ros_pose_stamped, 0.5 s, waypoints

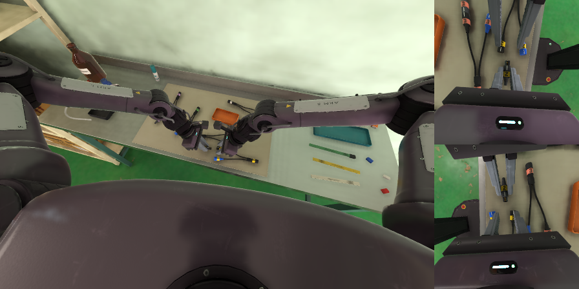R 393 40 47, 2 45 -89, 100 -5 0, 32. L 396 107 36, -2 -46 -89, -100 4 0, 15. Base. Camera 119 9 628, 45 7 -89, 15 -99 0
right_pose: {position: {x: 0.3931, y: 0.0398, z: 0.0468}, orientation: {x: -0.703, y: -0.671, z: -0.170, w: 0.161}}
right_gripper: {position: 0.0322}
left_pose: {position: {x: 0.3958, y: 0.1067, z: 0.0355}, orientation: {x: 0.672, y: -0.702, z: 0.162, w: 0.169}}
left_gripper: {position: 0.0148}
base: {forward: 0.0000, left: 0.0000, turn_left: 0.000}

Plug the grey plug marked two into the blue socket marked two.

right_pose: {position: {x: 0.3652, y: 0.0456, z: 0.0504}, orientation: {x: -0.668, y: -0.707, z: -0.160, w: 0.169}}
left_pose: {position: {x: 0.3611, y: 0.1089, z: 0.0368}, orientation: {x: 0.708, y: -0.666, z: 0.170, w: 0.161}}
left_gripper: {position: 0.0002}
base: {forward: -0.0001, left: 0.0001, turn_left: 0.000}
